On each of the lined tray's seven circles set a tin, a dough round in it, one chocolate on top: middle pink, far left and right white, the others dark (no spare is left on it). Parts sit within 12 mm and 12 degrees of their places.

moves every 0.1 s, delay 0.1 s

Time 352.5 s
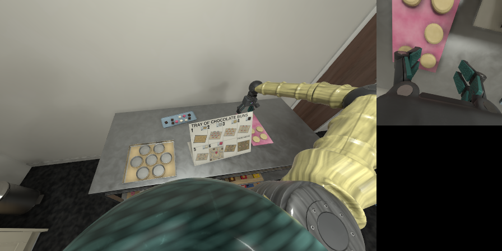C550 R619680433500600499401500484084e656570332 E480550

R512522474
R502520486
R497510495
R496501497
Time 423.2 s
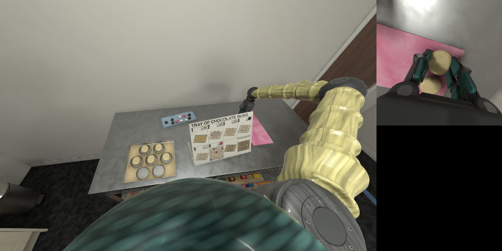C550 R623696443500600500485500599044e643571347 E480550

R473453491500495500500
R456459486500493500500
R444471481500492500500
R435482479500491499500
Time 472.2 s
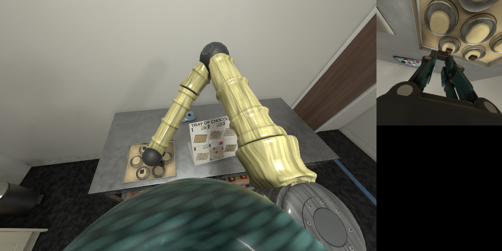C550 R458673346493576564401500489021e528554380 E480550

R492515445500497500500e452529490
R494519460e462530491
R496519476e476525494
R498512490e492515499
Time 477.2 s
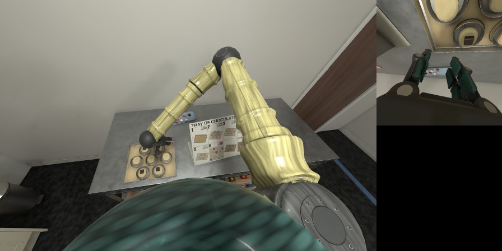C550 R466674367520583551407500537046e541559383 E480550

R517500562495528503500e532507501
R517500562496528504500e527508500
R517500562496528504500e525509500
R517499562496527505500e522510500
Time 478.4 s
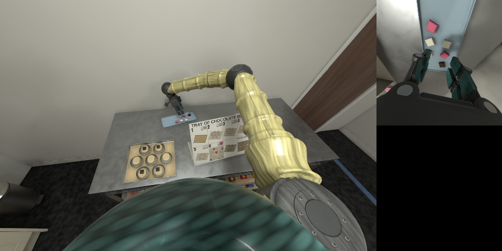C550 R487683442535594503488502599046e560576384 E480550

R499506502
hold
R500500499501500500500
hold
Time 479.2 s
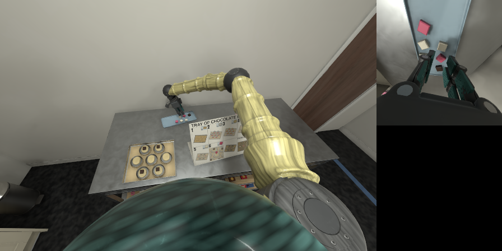C550 R487689444534594504489500599030e558580384 E480550

R499524500
R500514500501500500500
R499505499
hold
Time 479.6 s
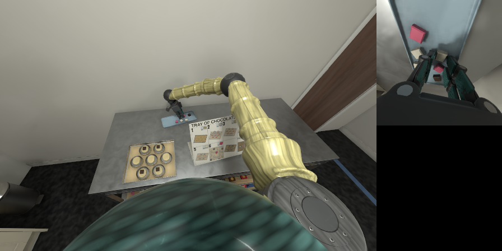C550 R487698444534594504488500599030e556586384 E480550

hold
R500500500500500500488
hold
hold
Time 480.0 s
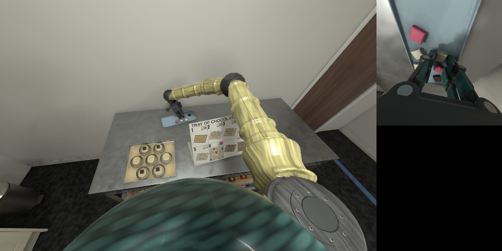C550 R487698444534594505487500599021e555586384 E480550

R500499499
hold
R500490500500500500497
R500478499500500500497
R496462493500500500497
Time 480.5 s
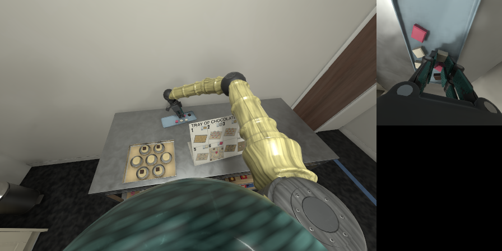C550 R487695443534594505487500599021e556585384 E480550

R490451484
R480455471e505475500
R470471456499500500500e498485500
R464488447
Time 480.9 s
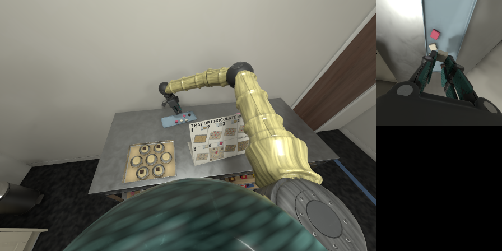C550 R481677435534594505487499599021e560573384 E480550

R462495444
R462500443
R462500443499500500500
R462500443
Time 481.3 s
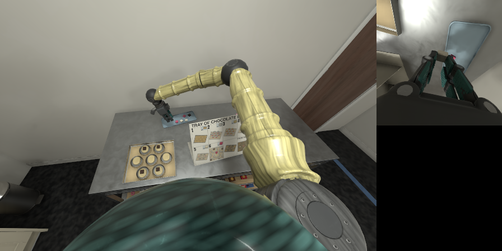C550 R465675410534594505487499599021e553571384 E480550

R462500443e471504499
R462500443e469506498
R463501444
R463500444
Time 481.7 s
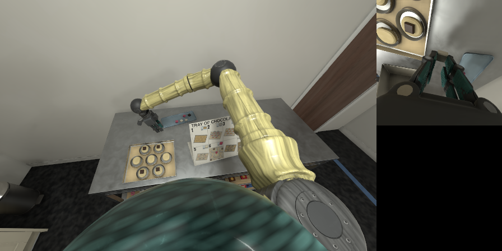C550 R449675386534594505487499599021e541571384 E480550

R462499443
R462500444
R463501444499499500500e460510491
R464505445
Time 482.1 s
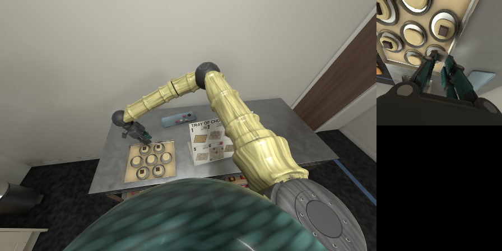C550 R432675362534594505487500599021e523572381 E480550

R466511449
R473517459500500501500
R483521474
R492516488
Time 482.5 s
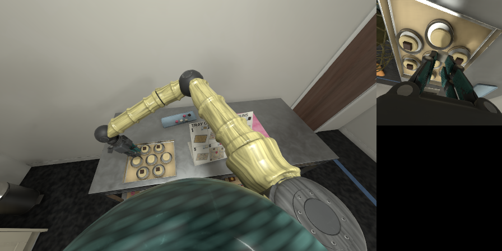C550 R420681342534594505486500599021e506578376 E480550

R498506497
hold
hold
R499510498
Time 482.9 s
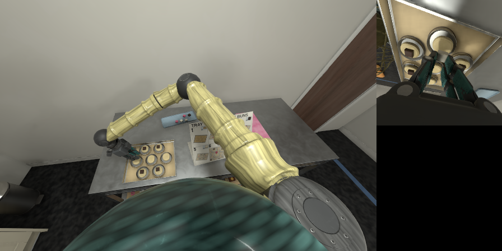C550 R418683340533594505486500599021e503581374 E480550

R499519497500500499500
R500520498
R500514499
R500507500
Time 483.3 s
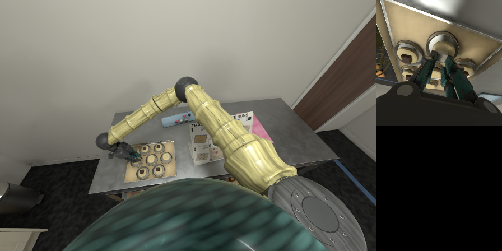C550 R418690339535594505486500599021e501585373 E480550

hold
hold
hold
R500499499500500500525
hold
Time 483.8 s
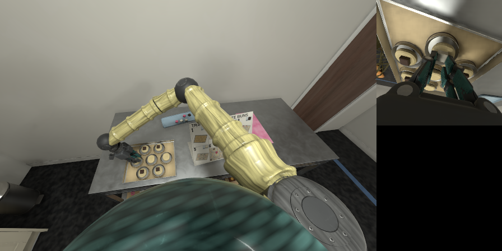C550 R418692339534594505486500599021e501586373 E480550

R500500500
hold
R500493500
R501480501
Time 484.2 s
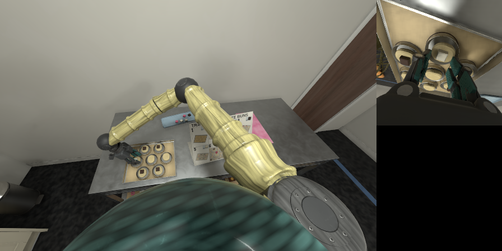C550 R418692339534594505486500599046e501586373 E480550

R508468510500502500500e514484507
R519462524500506499500
R530469538500510498500
R537482548500512498500
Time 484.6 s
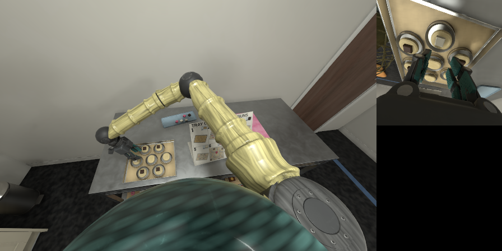C550 R422680344535594504490500599046e508579376 E480550

R541494552499514497500
R542499553499516496500
R542500553500518496500e543502509
R542500554500518497500
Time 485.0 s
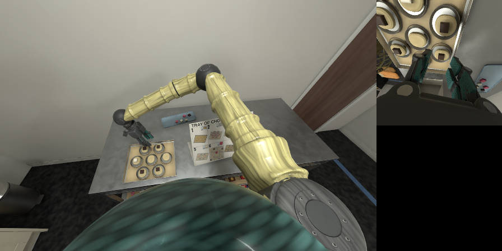C550 R439675366538592495510501599046e526574382 E480550

R542500553499518497500
R542500553499519496500
R542500553499519496500
R542500553499518497500
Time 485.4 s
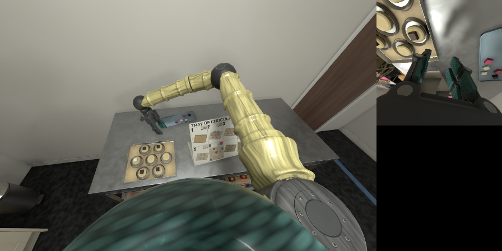C550 R457675389539590483538501593046e543575384 E480550

R541500553499517497500
R541501553499516497500
R540505552499515497500e517511499
R538513549499513498500
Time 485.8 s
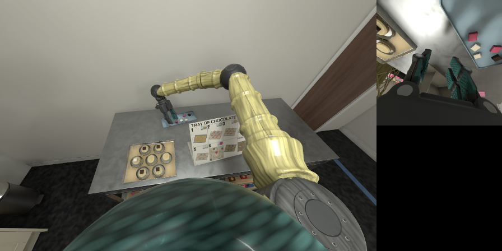C550 R475675412537588471561501579046e554576384 E480550

R531521539499510498500
R519525524500506499500
R508520511
R502510503501500500500
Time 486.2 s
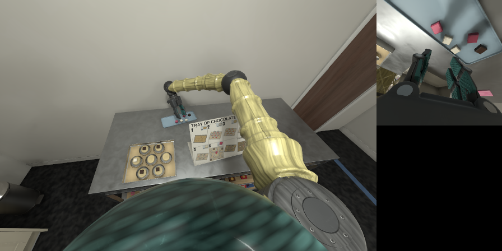C550 R489683429534586463573501568046e556584383 E480550

hold
R499500499
hold
hold
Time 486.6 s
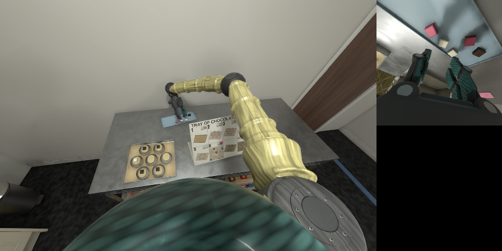C550 R489685430534587463573501568046e556585384 E480550

hold
hold
R499500499
hold
hold
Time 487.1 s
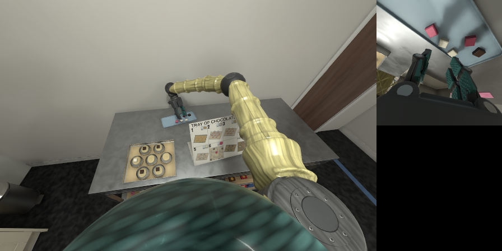C550 R489685430534587463573500568046e556585384 E480550

hold
R500513499500500499484
R500525499
R500527499
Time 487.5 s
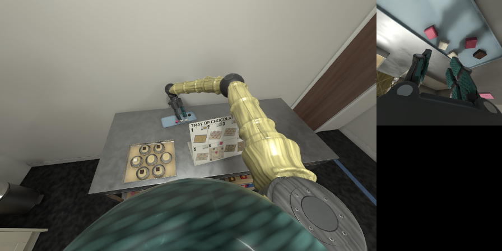C550 R489689430534586463573500568038e555587384 E480550

R500519501
R500511499
hold
R499499500
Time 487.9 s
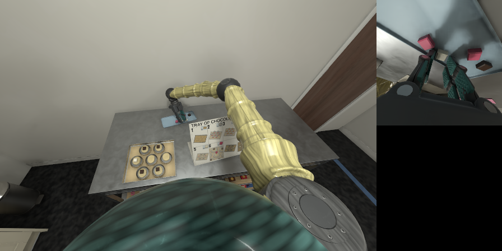C550 R489697430534586463573500568030e552592383 E480550

hold
R500500500500500500488
hold
hold
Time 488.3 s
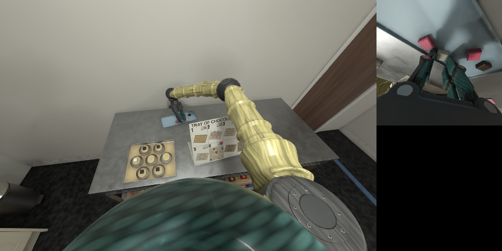C550 R489697430534586463573500568021e552592383 E480550

hold
R499497499
R499488499500500500497
R499475498
R498460492500496500500
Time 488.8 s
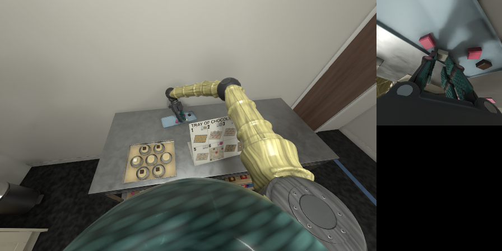C550 R489695430534586463573500568021e553591383 E480550

R495453481500492500500
R490461465500488500500
R485475450500485500500e513481500
R483488443499482499500e505488500
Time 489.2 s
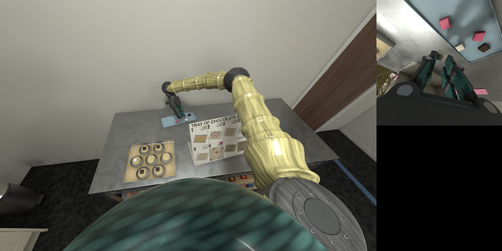C550 R487678422538587468565500576021e559578384 E480550

R482496440499480499500
R482500438499479500500
R481501437499478500500
R482500439499479500500
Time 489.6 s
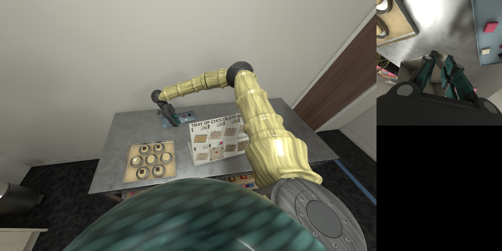C550 R479674396546587481540499591021e559573384 E480550

R482501439499479500500e479497500
R482501440500480500500e475499500
R482503440500481499500e471501500
R482507442499484500500e466506498
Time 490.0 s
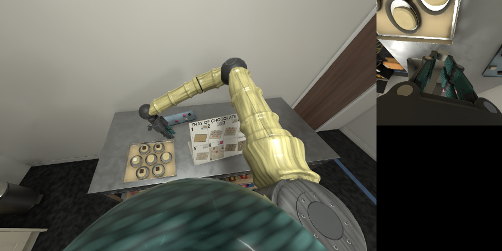C550 R472674370550587496509499600021e550570384 E480550

R484516446499487500500
R489519463499490500500
R494517479499494500500
R498513490
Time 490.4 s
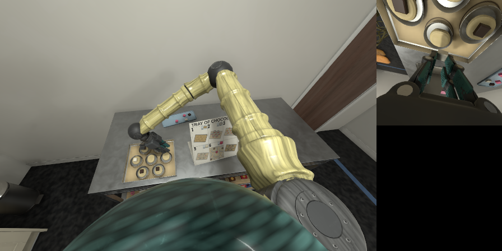C550 R465679349549587507488499599021e536573383 E480550

hold
hold
hold
hold
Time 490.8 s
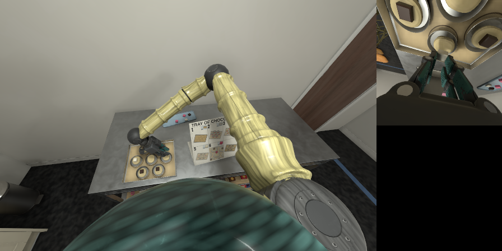C550 R465682346549587507486500599021e534575383 E480550

hold
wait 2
R503509500
R504517499500499500500
R503518499
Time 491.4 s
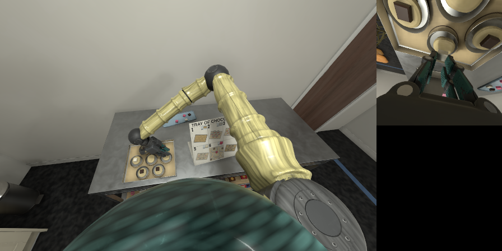C550 R466685346549587507486500599021e534576383 E480550

R500512500
R500506499
R500502499
hold
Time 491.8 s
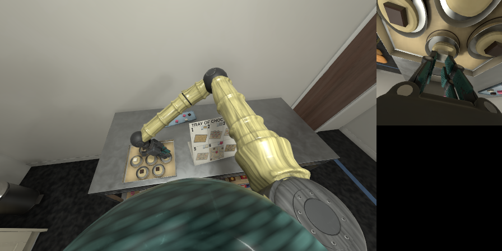C550 R466689346549587507486500599021e533579383 E480550

hold
R500500500500500500525
hold
hold
hold
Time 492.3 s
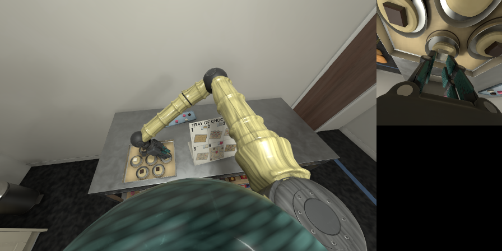C550 R466690346549587507486500599035e533579383 E480550

R500498500
R500488500
R500477503500499500500
R502468517500495502500
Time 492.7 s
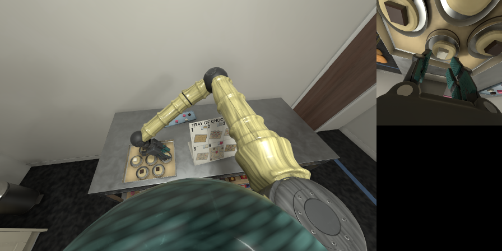C550 R466688346549587507486500599046e534578383 E480550

R505465533499489504500
R507474547498483506500e536475502
R508487556497478507500e544485502
R509496561496475509500
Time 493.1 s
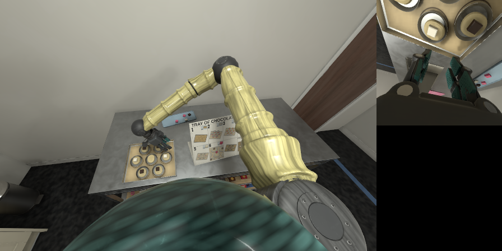C550 R468675359543590513471500596046e544567384 E480550

R509500562495472510500
R509501562494470510500
R508499561493469509500e546499495
R508500559492470508500e539505495
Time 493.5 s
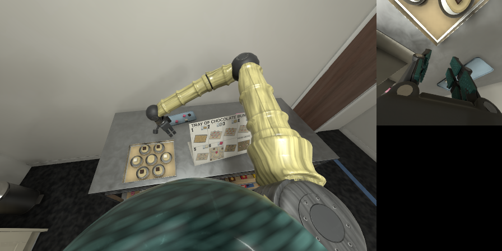C550 R472675386523595518435501576046e564564383 E480550

R508500559492471507500e533507495
R508501560492472506500e522510497
R509505557491474505500
R508513554492476504500
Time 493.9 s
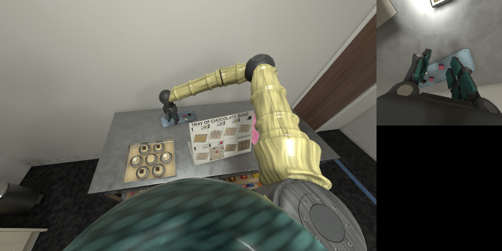C550 R475674411507599512409501541046e578566381 E480550

R507525549493479502500
R504528534495485501500
R502526519497491501500
R500517507
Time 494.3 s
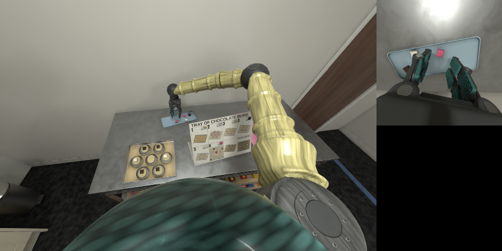C550 R478683431501600501401501512046e576575382 E480550

hold
R500501499501499500500
hold
R500500499500500500500
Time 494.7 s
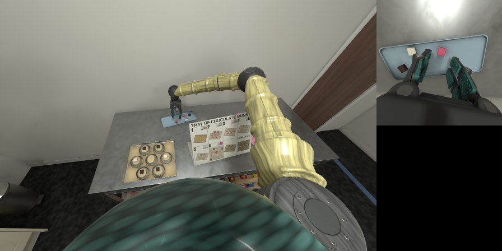C550 R479687433500600500400500508046e574578382 E480550

R499501499500501500489
R498511499500502500500
R498525500499503500500
R498529500
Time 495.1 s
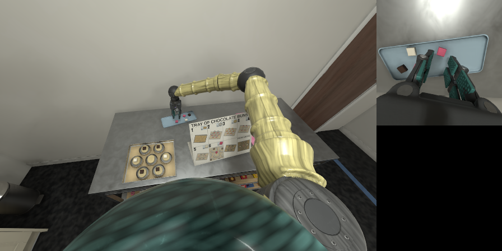C550 R478689433500600500400500509035e574579382 E480550

R498523501
R499513500
hold
hold
